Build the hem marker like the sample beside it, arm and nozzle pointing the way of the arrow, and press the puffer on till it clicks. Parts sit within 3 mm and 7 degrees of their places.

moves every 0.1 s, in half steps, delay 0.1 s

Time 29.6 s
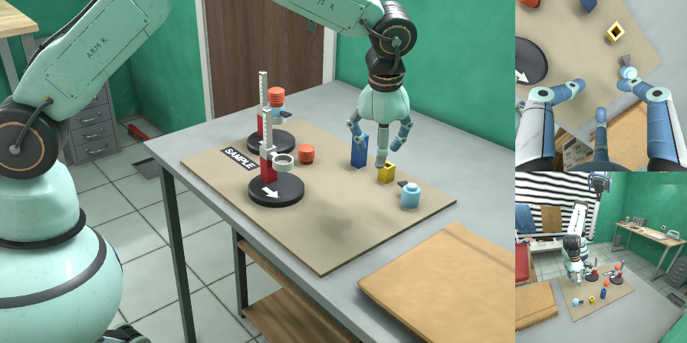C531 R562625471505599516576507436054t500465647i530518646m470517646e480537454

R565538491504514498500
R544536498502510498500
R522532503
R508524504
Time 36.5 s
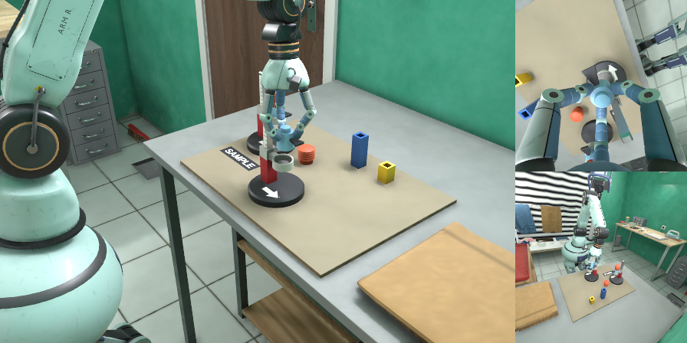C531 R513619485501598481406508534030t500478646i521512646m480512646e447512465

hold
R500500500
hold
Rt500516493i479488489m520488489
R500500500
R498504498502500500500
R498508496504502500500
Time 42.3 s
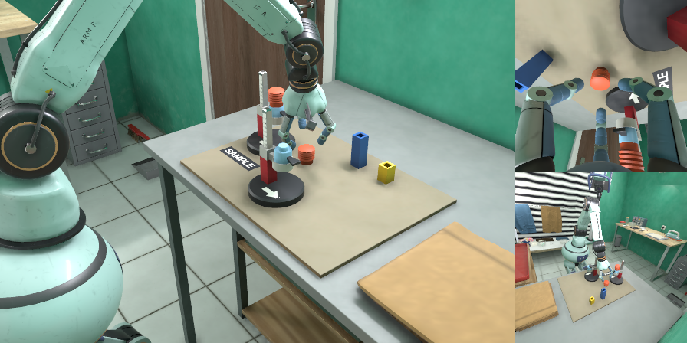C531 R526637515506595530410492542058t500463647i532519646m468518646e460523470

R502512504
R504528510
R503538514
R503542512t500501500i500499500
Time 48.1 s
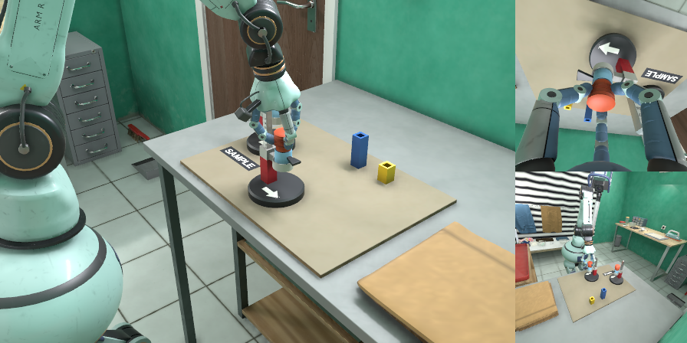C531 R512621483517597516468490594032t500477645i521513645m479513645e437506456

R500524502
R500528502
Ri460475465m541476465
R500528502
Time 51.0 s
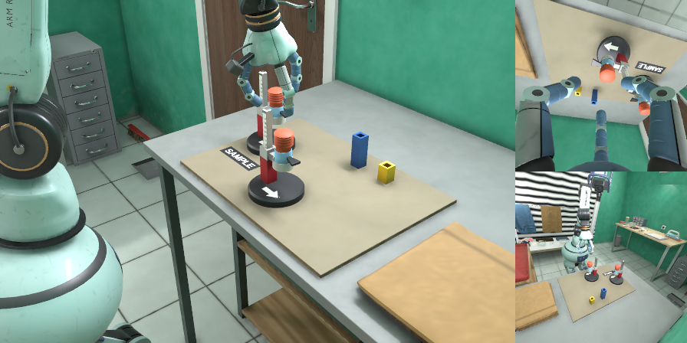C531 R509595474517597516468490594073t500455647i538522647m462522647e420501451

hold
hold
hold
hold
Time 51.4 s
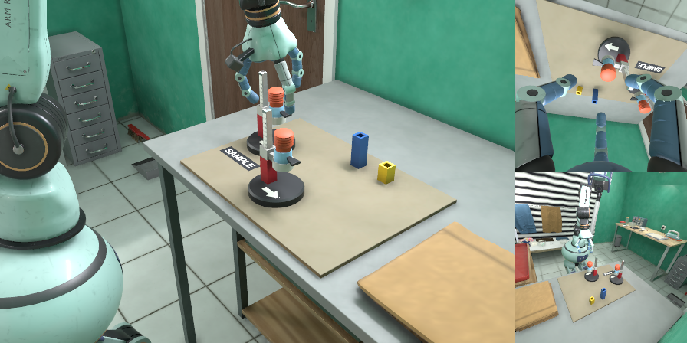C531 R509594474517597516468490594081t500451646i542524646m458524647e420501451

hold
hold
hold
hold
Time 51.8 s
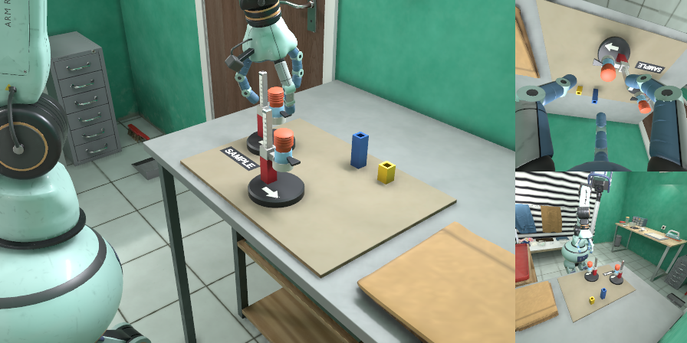C531 R509594474517597516468490594081t500451646i542524646m458524647e420501451

hold
hold
hold
hold
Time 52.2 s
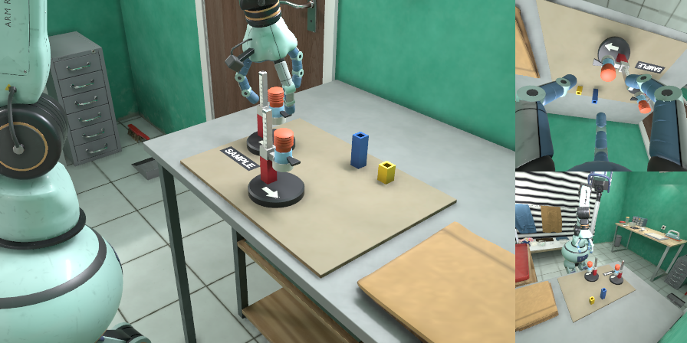C531 R509594474517597516468490594081t500451646i542524646m458524647e420501451

done
